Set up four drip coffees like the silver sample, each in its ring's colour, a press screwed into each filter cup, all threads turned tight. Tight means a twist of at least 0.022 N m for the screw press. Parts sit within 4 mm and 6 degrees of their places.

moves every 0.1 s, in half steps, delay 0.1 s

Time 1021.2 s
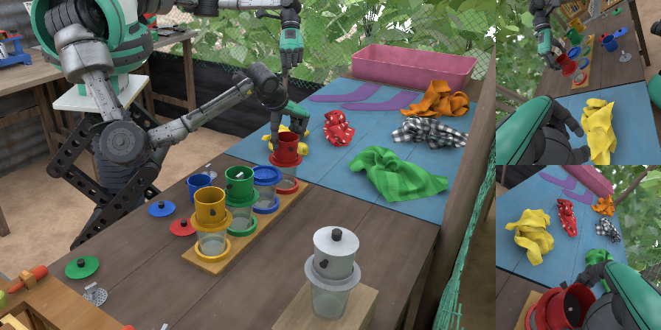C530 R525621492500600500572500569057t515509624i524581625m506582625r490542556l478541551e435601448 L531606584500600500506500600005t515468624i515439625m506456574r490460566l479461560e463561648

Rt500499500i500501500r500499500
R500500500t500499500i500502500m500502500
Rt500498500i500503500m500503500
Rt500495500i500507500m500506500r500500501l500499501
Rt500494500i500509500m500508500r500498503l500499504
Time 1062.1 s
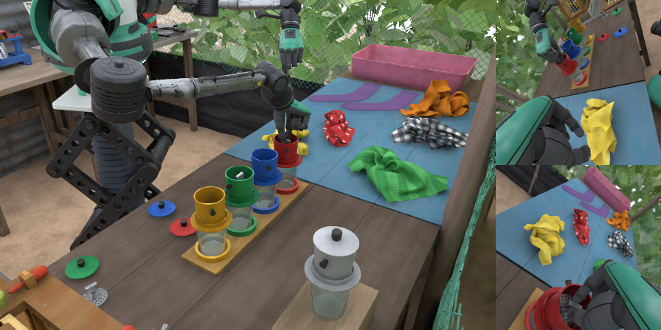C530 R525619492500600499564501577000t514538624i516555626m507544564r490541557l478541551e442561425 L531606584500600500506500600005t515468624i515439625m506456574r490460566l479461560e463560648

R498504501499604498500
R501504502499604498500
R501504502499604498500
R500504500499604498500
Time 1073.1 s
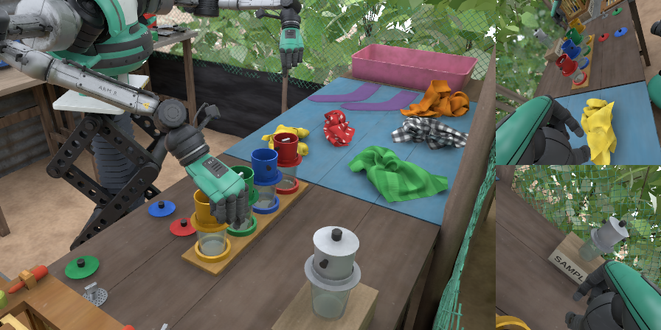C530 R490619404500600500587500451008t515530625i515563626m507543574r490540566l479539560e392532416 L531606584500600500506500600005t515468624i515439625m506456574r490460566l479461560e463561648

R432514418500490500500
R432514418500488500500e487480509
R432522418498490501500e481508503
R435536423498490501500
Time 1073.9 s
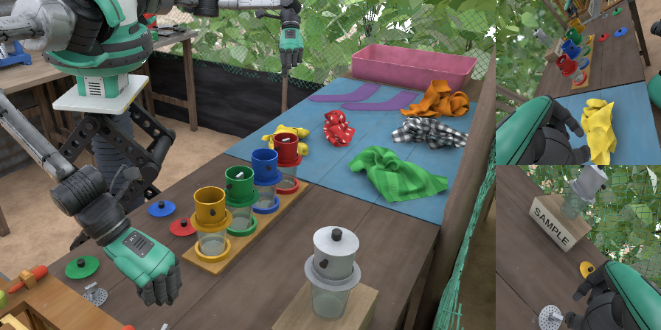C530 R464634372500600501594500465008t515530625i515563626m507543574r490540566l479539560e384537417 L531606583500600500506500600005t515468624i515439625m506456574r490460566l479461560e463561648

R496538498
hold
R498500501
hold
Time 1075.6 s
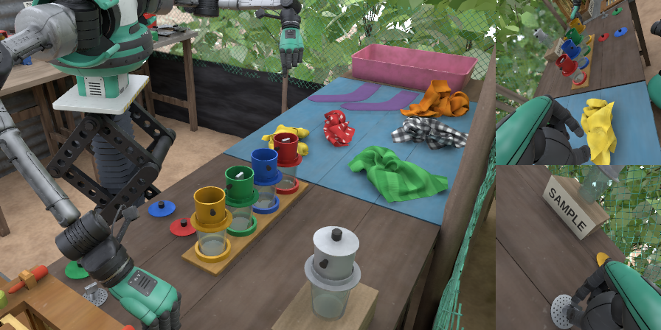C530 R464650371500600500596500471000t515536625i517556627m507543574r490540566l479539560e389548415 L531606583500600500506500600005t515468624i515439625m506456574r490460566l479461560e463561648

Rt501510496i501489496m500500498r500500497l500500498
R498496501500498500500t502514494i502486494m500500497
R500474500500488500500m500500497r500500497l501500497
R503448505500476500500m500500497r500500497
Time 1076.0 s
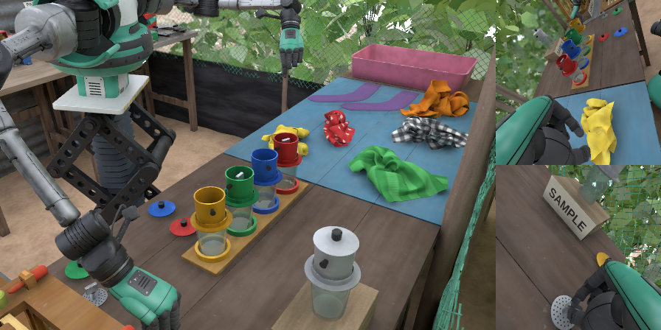C530 R464650371500600500596500472000t515536624i516554626m507543572r490540564l479539558e389548415 L531606583500600500506500600005t515468624i515439625m506456574r490460566l479461560e463561648

R516426521500456500500t502513496m500500497r500500497l501501497
R530418535501438502500m500500497r500500497
R543424548501430502500
R554436560503428501500m500500497r500501497l500500498
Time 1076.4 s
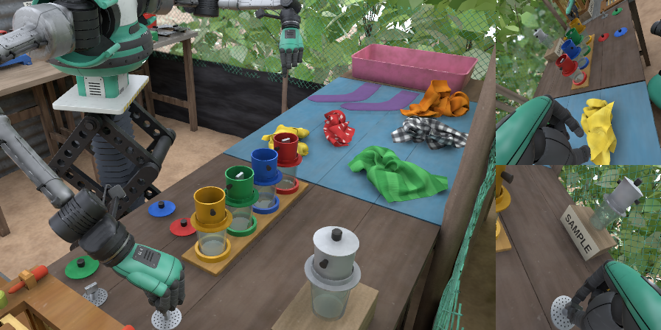C530 R467636375500600500600500502000t515536624i516554626m507543569r490540561l479540555e385547416 L531606584500600500506500600005t515468624i515439625m506456574r490460566l479461560e463561648

R562448569503428501500
R566454574502428499500m500500497r500501497l500500498
R567460576500428500500
R566464574500430500500
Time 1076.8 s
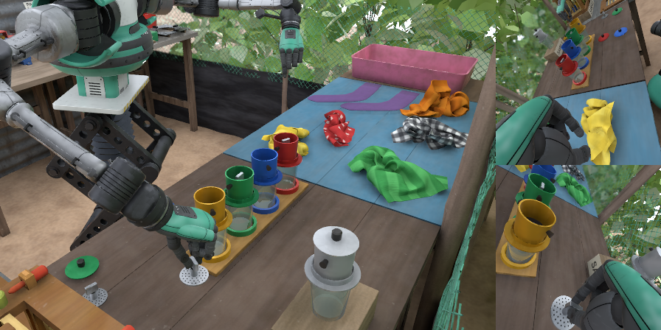C530 R479624389500600500585500553000t515537624i516554626m507543565r490541558l479540553e393547414 L531606583500600500506500600005t515468624i515439625m506456574r490460566l479461560e463561648

R565466577503430501500m500501498r499501499l500501499
R562464579503430501500
R557464582501430502500
R547464586500430500500
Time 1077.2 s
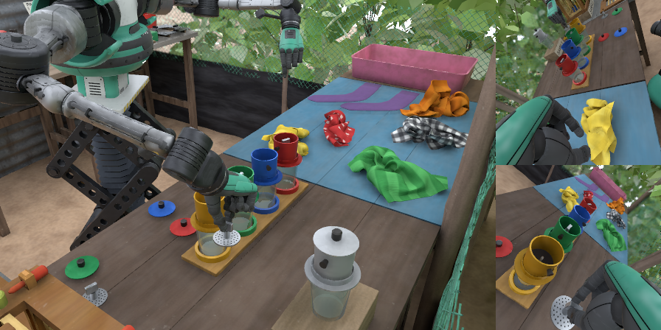C530 R492616406500600500547500589000t515537624i516554626m507544563r490542556l478541551e410547413 L531606583500600500506500600005t515468624i515439625m506456574r490460566l479461560e463561648

R540464591500430500500
R534464592500430500500
R528464594501430502500e571488520
R525464596501430502500e571484525
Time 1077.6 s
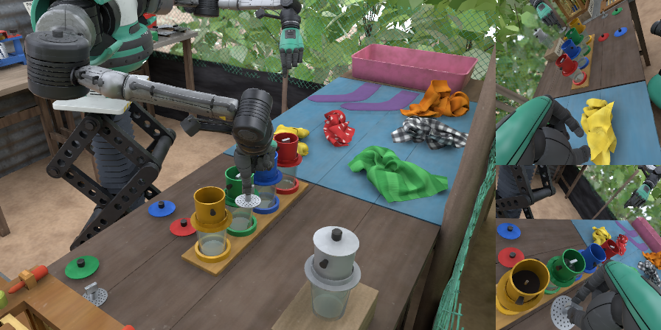C530 R501608425500600500495500600000t515537624i516554626m507544563r490542556l478541551e426547416 L531606583500600500506500600005t515468624i515439625m506456574r490460566l479461560e463561648

R522464596500430500500e566484528
R519464598500430500500e567484533
R517464599500428500500
R517470599501430502500
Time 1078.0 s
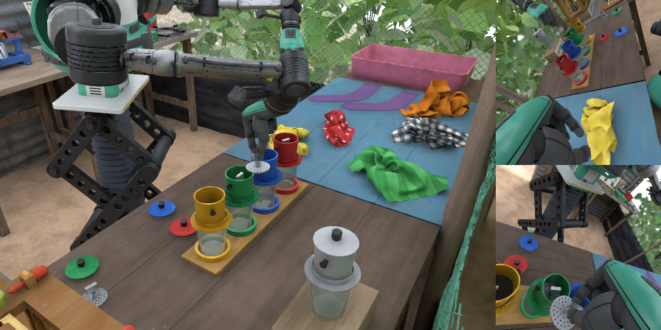C530 R506601446500600500445500584000t515537624i516554626m507544563r490542556l478541551e441543422 L531606583500600500506500600005t515468624i515439625m506456574r490460566l479461560e463560647

R519486598501430502500
R517508592500432500500
R510532563500442500500e549504545
R504546531500456500500e533506531
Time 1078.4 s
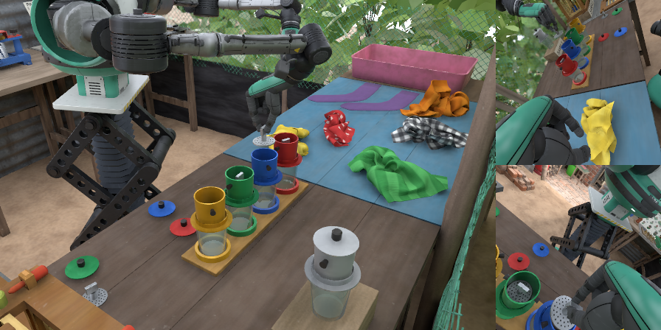C530 R509598466500600500411500545000t515537624i516554626m507544563r490542556l478541551e456542433 L531606584500600500506500600005t515468624i515439625m506456574r490460566l479461560e463560648

R501532509500476500500
R500512500500492500500
hold
R498498501
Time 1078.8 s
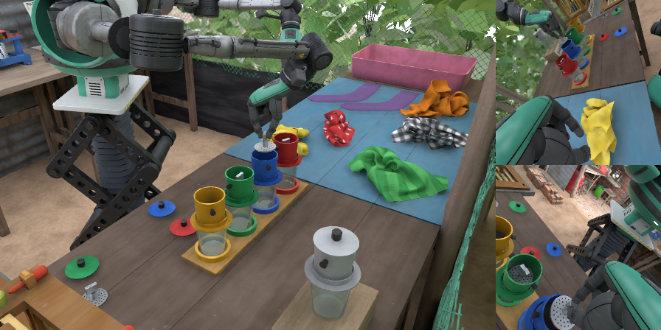C530 R510604471500600500403500525000t515537624i516554626m507544563r490542556l478541551e460543437 L531606583500600500506500600005t515468624i515439625m506456574r490460566l479461560e463561648

R498500501
R497510499502500499500
R497520499
R497532499
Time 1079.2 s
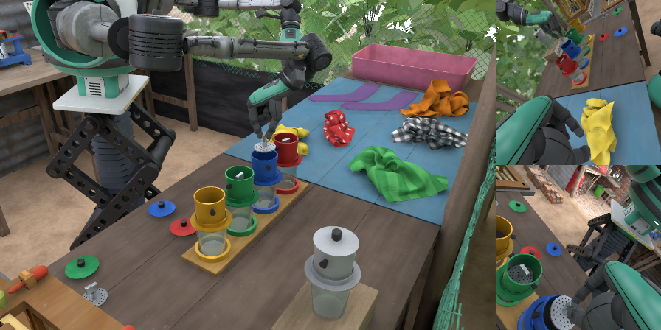C530 R509605471500600500403500525000t515537624i516554626m507544563r490542556l478541551e460544437 L531606584500600500506500600005t515468624i515439625m506456574r490460566l479461560e463561648

R497538499
R500536500499500498500
R500530500
R500518500
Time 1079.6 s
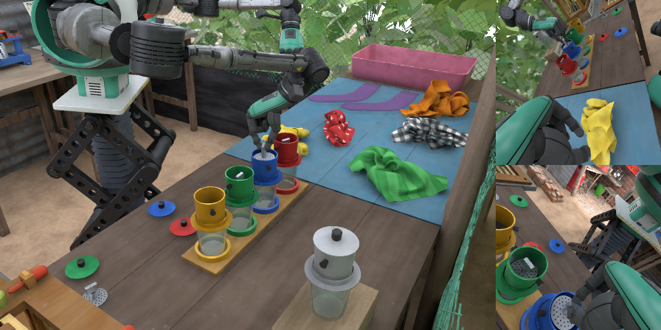C530 R509613471500600500403500525000t515537624i516554626m507544563r490542556l478541551e460547437 L531606583500600500506500600005t515468624i515439625m506456574r490460566l479461560e463561648

hold
Rt503513496m500501500r500501499l500501500
hold
hold
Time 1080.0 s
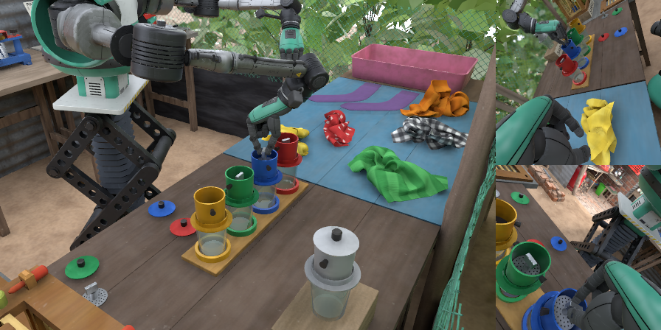C530 R509615471501600500403500525000t515536624i516554626m507545563r490542556l478541551e460548438 L531606583500600500506500600005t515468624i515439625m506456574r490460566l479461560e463561648

hold
R500502500
R500506500
R498510501
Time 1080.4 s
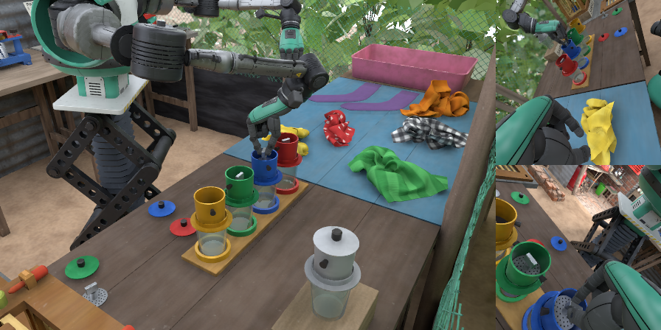C530 R509616471501600500403501525000t515536624i516554626m507545563r490543556l478542551e460548438 L531606584500600500506500600005t515468624i515439625m506456574r490460566l479461560e463561648

R497510499
R499510498
R500510500
R500512500
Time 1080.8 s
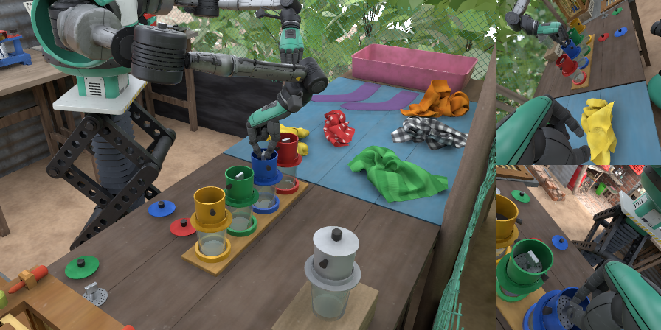C530 R509618470501600500403500525000t515536624i516554626m507545563r490543556l478542551e460549438 L531606584500600500506500600005t515468624i515439625m506456574r490460566l479461560e463561648

R500512500
hold
R500498500
Ri502488496
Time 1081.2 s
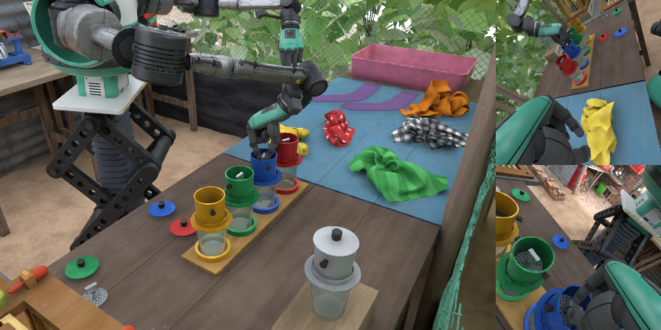C530 R509619471501600500403501525000t515536624i516554626m507545563r490543556l478542551e461550438 L531606584500600500506500600005t515468624i515439625m506456574r490460566l479461560e463561648

hold
hold
hold
hold
R500502500500514500500
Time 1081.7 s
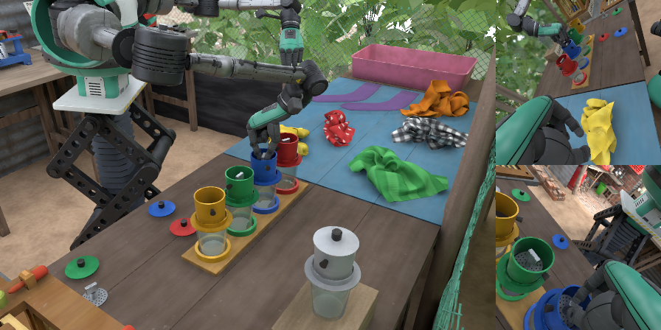C530 R509619471501600500403500525000t515536624i516554626m507545563r490543556l478542551e461550438 L531606584500600500506500600005t515468624i515439625m506456574r490460566l479461560e463561648

R500502500501542502500
R499502498501570502500
R499502498500590500500
R500502500500600500500
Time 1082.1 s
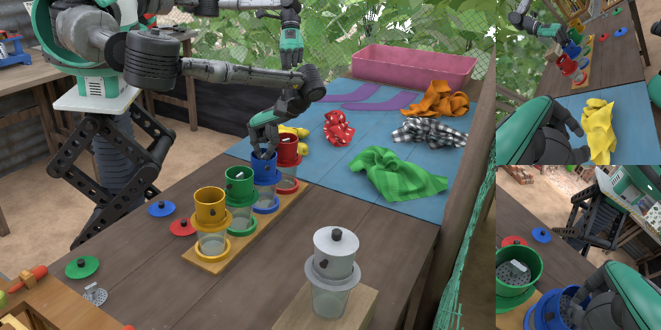C530 R509619471500600500418500558000t515537624i516554626m507545563r490543556l478542551e457551435 L531606584500600500506500600005t515468624i515439625m506456574r490460566l479461560e463561648

R500502500500602500500
R500502500500604500500
R500500500502604499500
R499502498502604499500
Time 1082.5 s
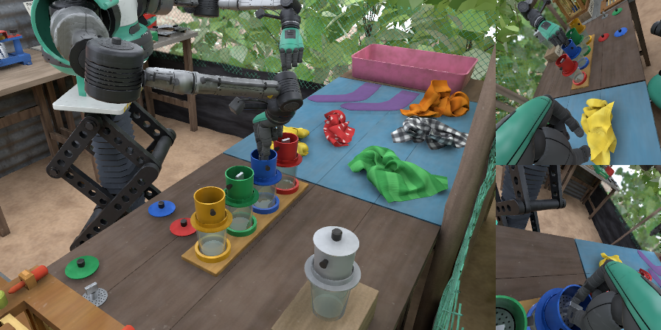C530 R509619471500600499480501598000t515537624i516554626m507545563r490543556l478542551e443552424 L531606584500600500506500600005t515468624i515439625m506456574r490460566l479461560e463561648

R501502497500604500500
R501502497500604500500
R500502500501604497500
R498502501501602497500
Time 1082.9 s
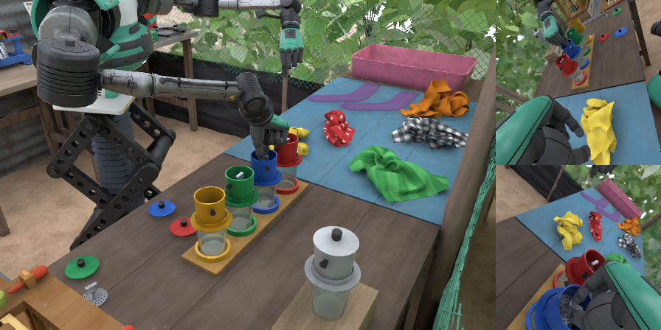C530 R510619471499600499554501584000t515537624i516554626m507545563r490543556l478542551e427550417 L531606584500600500506500600005t515468624i515439625m506456574r490460566l479461560e463561648

R498504501498596497500
R498504501496596498500
R501502502502606499500
R501502502504610499500
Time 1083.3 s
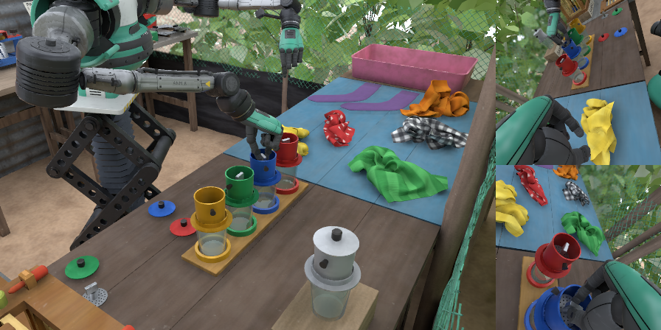C530 R509619471499600498596501527000t515537624i516554626m507545563r490543556l478542551e420549415 L531606584500600500506500600005t515468624i515439625m506456574r490460566l479461560e463561648

R503504501502606499500
R503504501499604498500
R500504500497602499500
R500502500498570501500
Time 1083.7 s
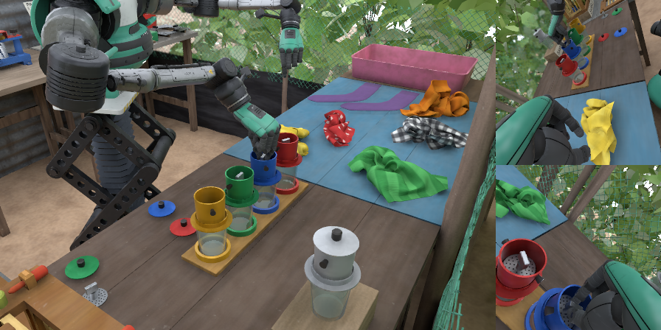C530 R510619471500600501587500451000t515537624i516554626m507545563r490543556l478542551e430553418 L531606584500600500506500600005t515468624i515439625m506456574r490460566l479461560e463561648

R500502500498530501500
hold
hold
Rt502511496i502490496
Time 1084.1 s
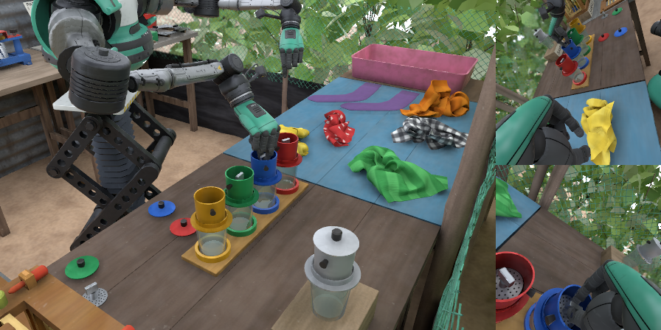C530 R510619471500600501574500433000t515537624i516554626m507545563r490543556l478542551e437555421 L531606584500600500506500600005t515468624i515439625m506456574r490460566l479461560e463561648

R500500500498500501500t501504499i501496499
Rt500499500i500501500
R500496500498496501500t500499500
R498486501498474501500t500498500i499502500
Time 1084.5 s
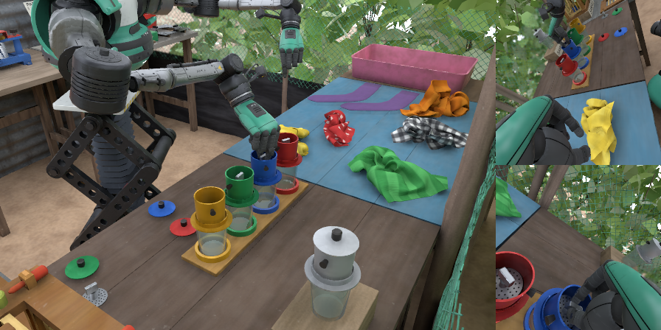C530 R510619471500600500574500433000t515535624i516556626m507545563r490543556l478542551e438555421 L531606584500600500506500600005t515468624i515439625m506456574r490460566l479461560e463561648

R498474501501446502500t500498500
R499474498503418501500t500497500i499504500
R499480498502400499500t500498500i499505500m500500502r500499502l500499501
R499488498502400499500t500501500m500498506r500498506l501498505
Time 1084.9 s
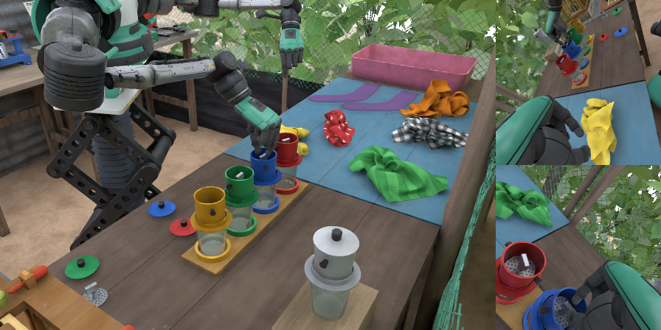C530 R510615471499600500596501473004t515532624i516558626m507545563r490543556l478542551e429552417 L531606584500600500506500600005t515468624i515439625m506456574r490460566l479461560e463561648

R500494500502406499500t500501500i500502500m500499504r500499504l500499503
R502498499502412499500i500500499m500498505r500498504l501499505
R502498499502416499500m500498504r500499505l501499504
R502498499502420499500m500499504
